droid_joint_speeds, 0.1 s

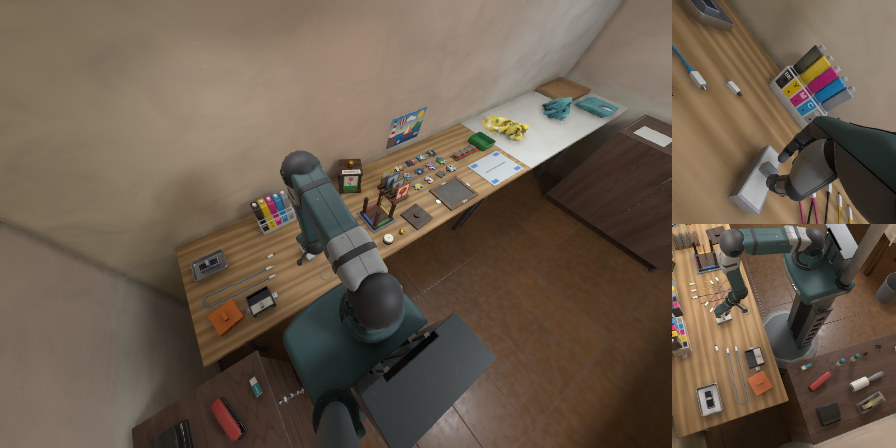R joints 4 72 116 -46 -10, 489 -24 62, 0 -11 -99, 100 6 0, 11, tips 15 29 124, 16 66 125, 6 43 74. Torso joints 937. Base. Camera -1 134 1016, 46 -31 -83, -55 -83 0

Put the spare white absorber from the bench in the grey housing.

[0.01, 0.11, -0.09, -0.02, -0.01, 0.87, 0.000, 0.000, 0.000, 0.000, 0.000, 0.000, 0.000, 0.000, 0.000, 0.000, 0.000, 0.000, 0.00]
